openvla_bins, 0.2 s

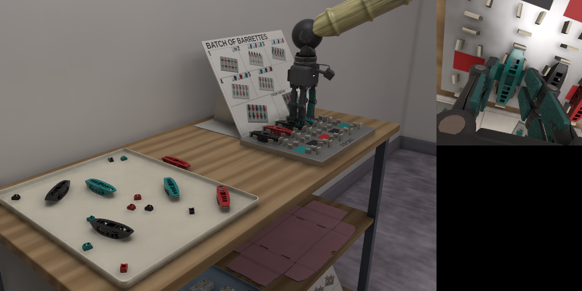R 253 -98 1265, 1 93 36, -65 28 -71, 40. Base. Camera 411, -1 -93 -35

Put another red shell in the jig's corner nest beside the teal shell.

126 117 119 128 130 129 91 128 128 128
